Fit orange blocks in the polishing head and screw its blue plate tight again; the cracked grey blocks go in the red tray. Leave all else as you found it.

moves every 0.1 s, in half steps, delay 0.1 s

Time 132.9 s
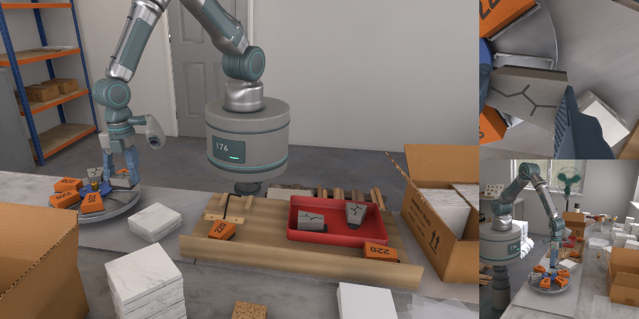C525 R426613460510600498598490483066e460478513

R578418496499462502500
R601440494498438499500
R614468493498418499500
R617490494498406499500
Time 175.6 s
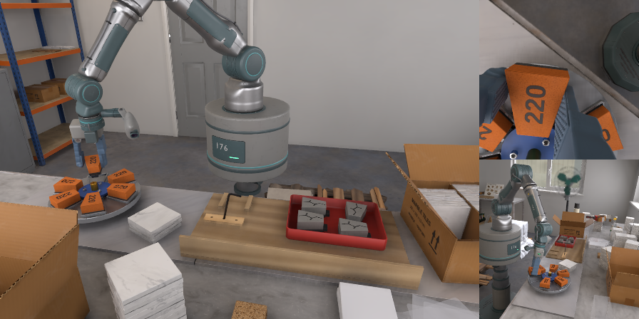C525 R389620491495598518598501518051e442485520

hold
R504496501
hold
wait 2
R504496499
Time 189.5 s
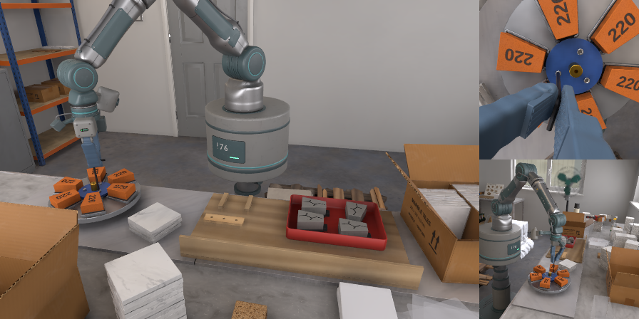C525 R399606462500600502471498596004e451482515

R503506503
R502508501
hold
hold
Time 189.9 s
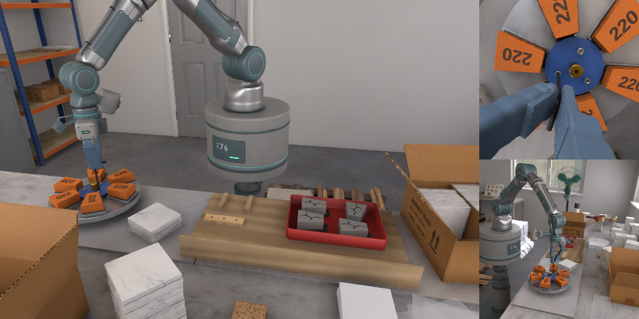C525 R399608463499600502471498596004e451482515

hold
R504502499500526500500
R504502499498556499500
R505502497498588499500
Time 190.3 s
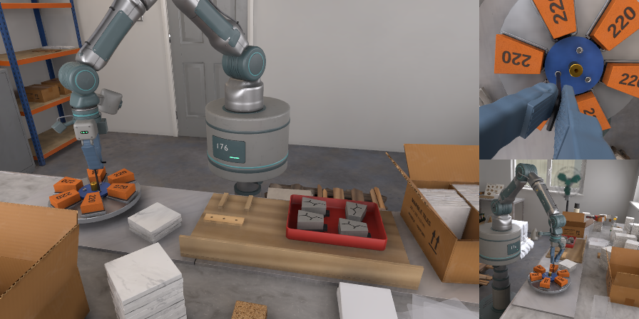C525 R399608462499600502482498598004e451483515

R503502495498606499500
R502502494499616498500
R502502494499618498500
R499502496498618499500
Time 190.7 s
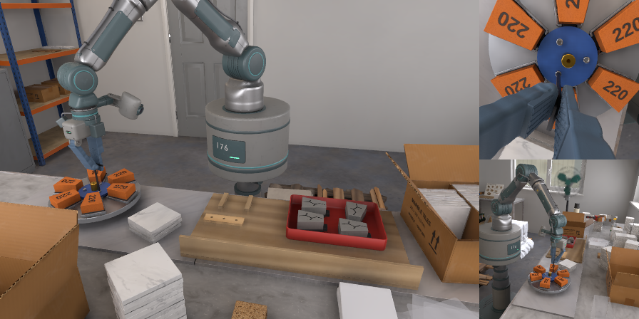C525 R399608461501600502560498580004e450483514

R499502496498618499500
R499502498498618499500
R497502497498618499500
R496502499498618499500
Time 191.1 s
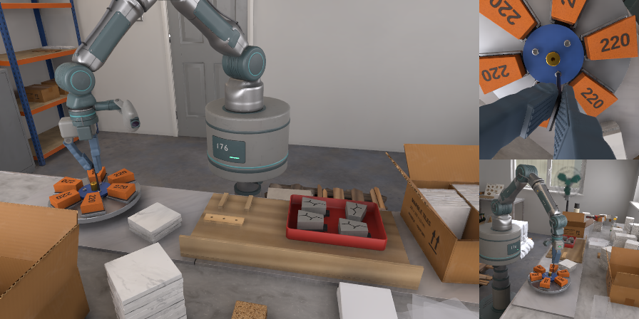C525 R398608460502600501599498512004e450484514

R496502499498618499500
R496502501498618499500
R495502503498618501500
R497502505498618501500
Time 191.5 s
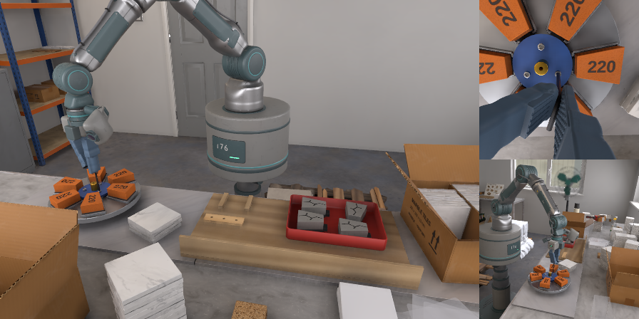C525 R397608460502600500577498436004e449485514

R497502505498618501500
R498502508498620499500
R500502508500620500500
R500502508500618500500
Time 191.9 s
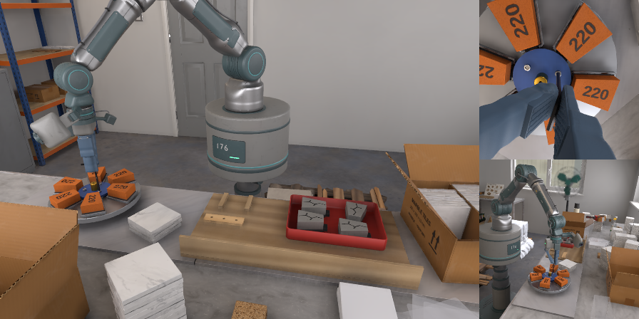C525 R396608461501600498505498400004e449484515

R502502507500618500500
R504502507500618500500
R506502508500618500500
R508502508500618500500
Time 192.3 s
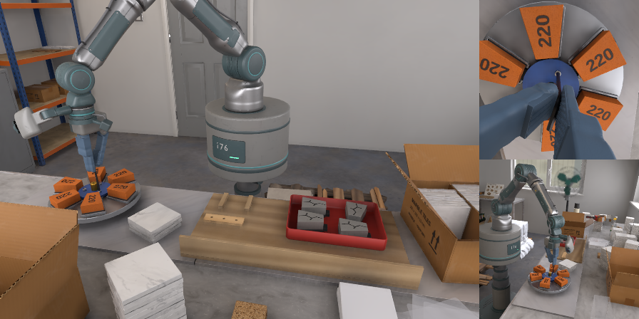C525 R396608462499600499431498427004e449483516

R509502506500618500500
R509502504500618500500
R509502504501610498500
R507502504501574498500
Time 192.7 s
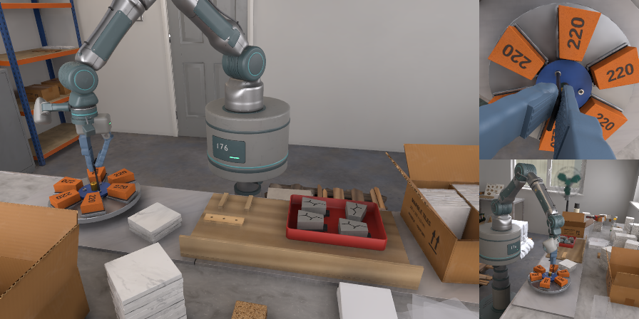C525 R397608463498600500400498499004e450482516

hold
hold
hold
R504492501502494501500
R502484501502484501500
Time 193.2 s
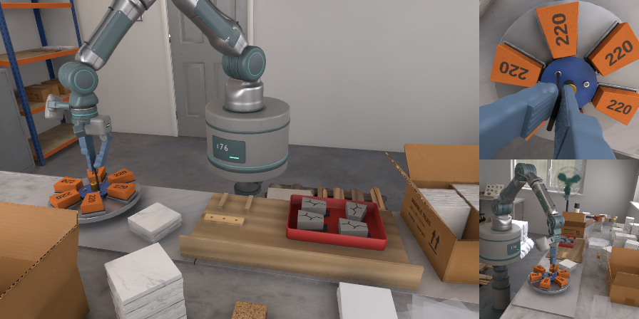C525 R397608463499600500401499512004e450482516

R500480500500452500500
R498484499500422500500
R498490499499402502500
R499496498499400502500
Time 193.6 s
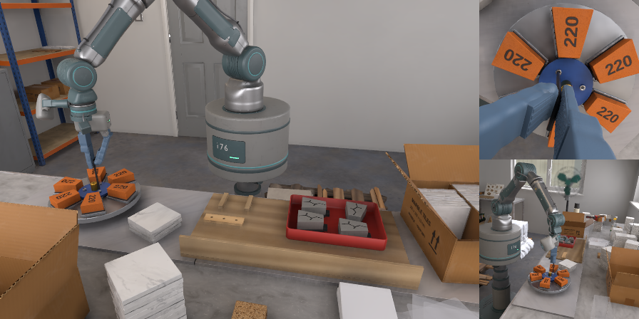C525 R397605463499600500404499474004e451481516

R499496496499400502500
R499498496500406500500
R501502496500438500500
R502506501
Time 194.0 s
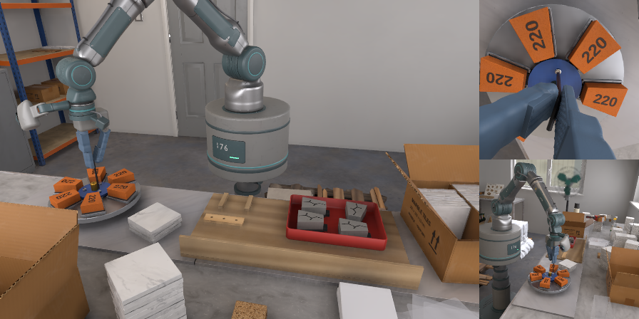C525 R396605462499600499441498419004e450482516

R504508501498496499500
R503506503
R504506501
R502506501
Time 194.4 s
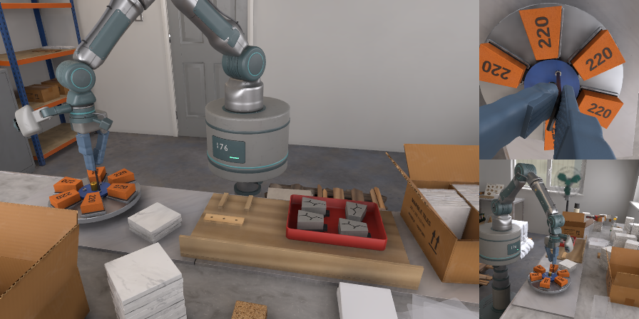C525 R396607462499600498445498417004e450482516

hold
hold
R503500503500526500500
R503500503500554500500
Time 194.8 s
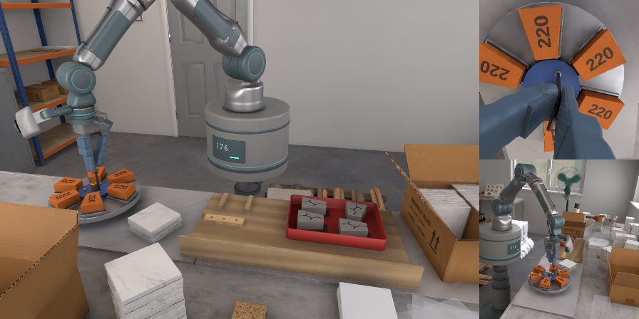C525 R396608462499600498444498417004e449483516

R505500503500570500500
R505500503500570500500
R505500503500570500500
R505500503500566500500
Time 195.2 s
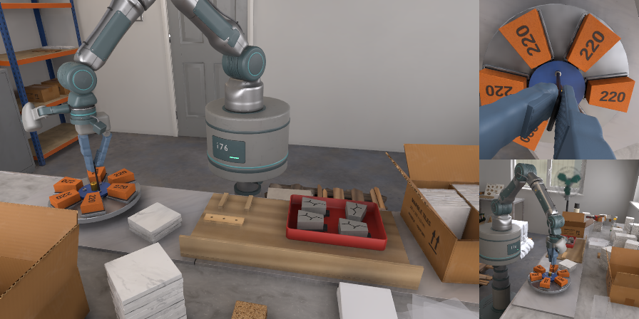C525 R396608463498600499413498450004e450483516

R505500503500546500500
hold
hold
hold
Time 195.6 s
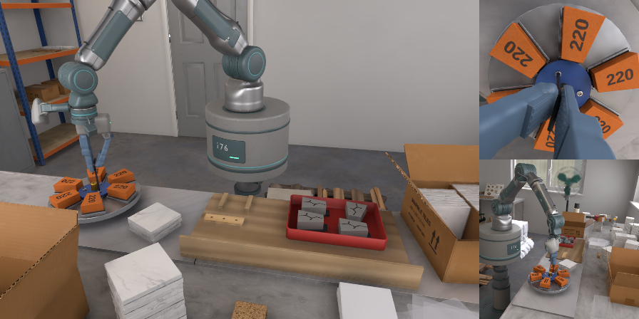C525 R397608463498600500404498473004e450482516

R503500503500530500500
R505500503500552500500
R505500503500548500500
R504500501500528500500
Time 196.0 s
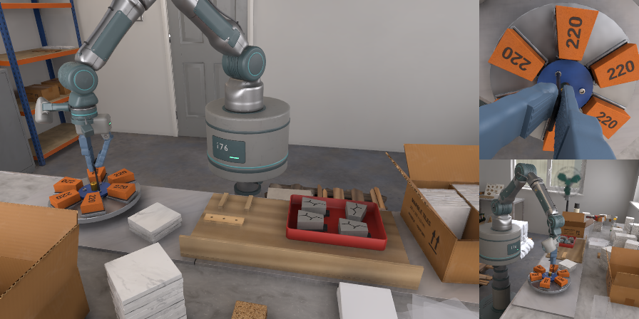C525 R397608463498600500401498489004e450482516

hold
hold
hold
R501492502500492500500
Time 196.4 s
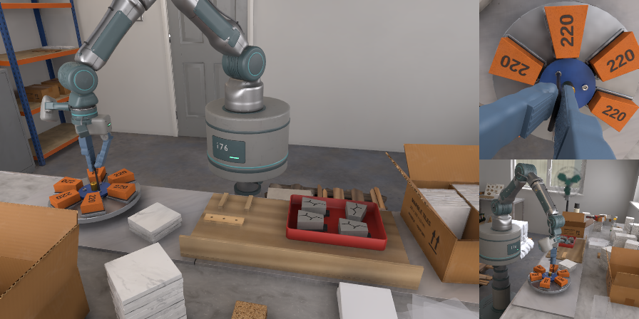C525 R397608463499600500400499500004e450482515

R502484501500476500500
R500476500499440502500
R498474499499406502500
R498478499499386502500
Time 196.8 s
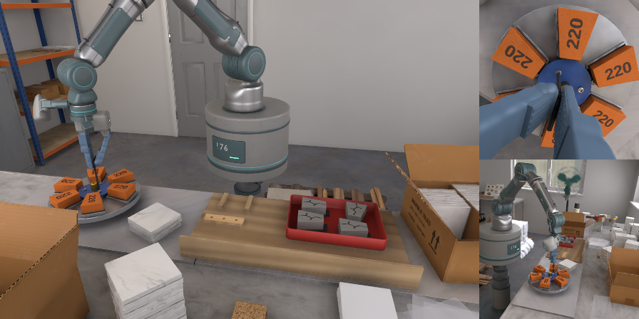C525 R397605463498600500407498463004e451481517

R497480497500384500500
R498482499500384500500
R498484501500382500500
R498488506500382500500
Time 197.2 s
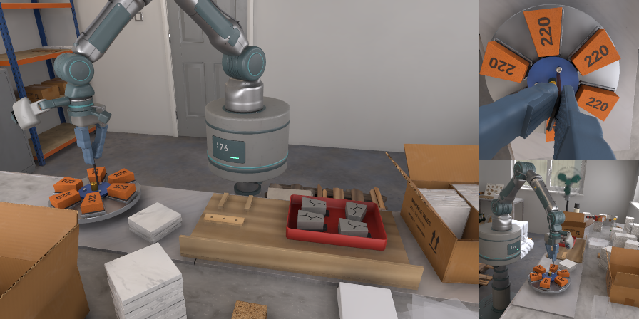C525 R396602463499600499463498407004e451480518

R500490508500382500500
R501494513500384500500
R500496515500382500500
R500498515500382500500
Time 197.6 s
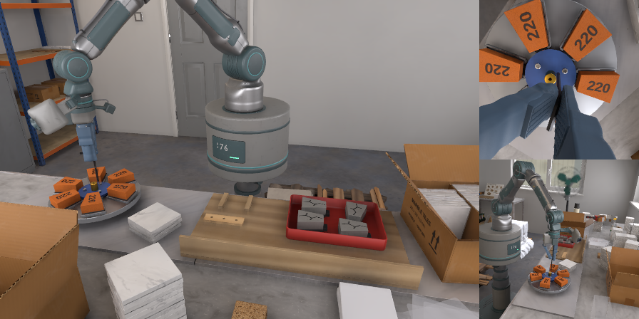C525 R395601464501600498542498409004e451479519

R500498516500382500500
R502496517502382501500
R501496519502382501500
R504498518502382501500
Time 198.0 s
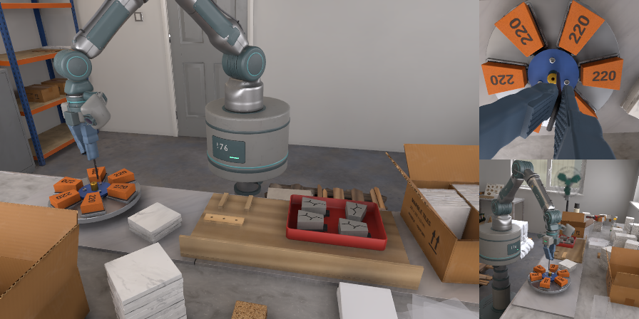C525 R395601468502600499595498469004e450479520

R503498519502384501500
R503498519502384501500
R502498517502382501500
R502498515502382501500
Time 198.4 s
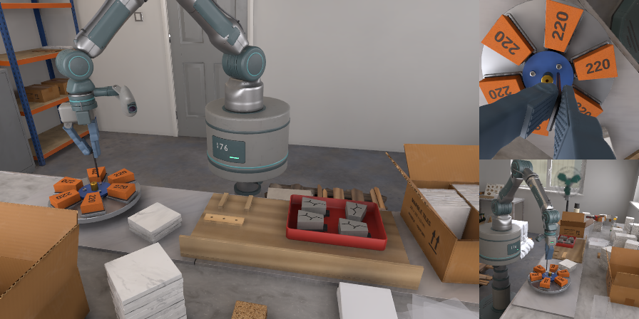C525 R395601471502600501588498548004e450478522

R503498513502382501500
R503498511502382501500
R502498509502382501500
R500498506502382501500
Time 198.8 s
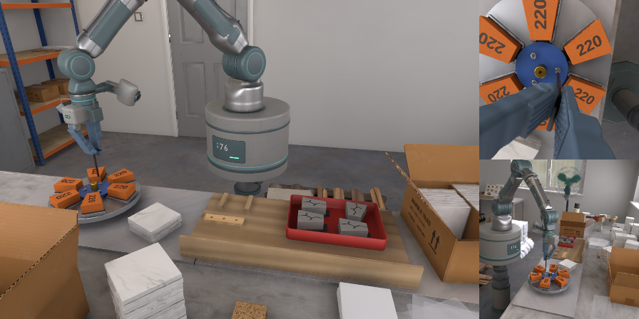C525 R395601473501600502524498597004e450477522

R500500506500390500500
R501500504499428502500
R503498503499470502500
hold
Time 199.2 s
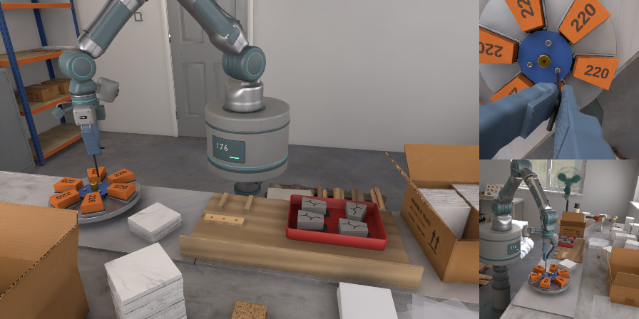C525 R395602474500600502472498596004e451477523

hold
R502498501500500500500
hold
hold
